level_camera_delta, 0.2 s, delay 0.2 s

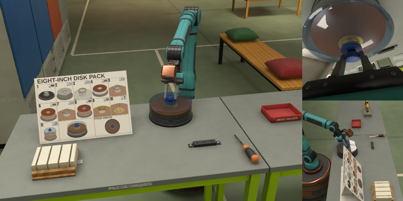R 72 705 1363, -15 82 -55, 97 0 -25, 39. Base. Camera 814, -2 47 88, 100 3 0

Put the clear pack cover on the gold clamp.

R500501500500500500523 B500500500
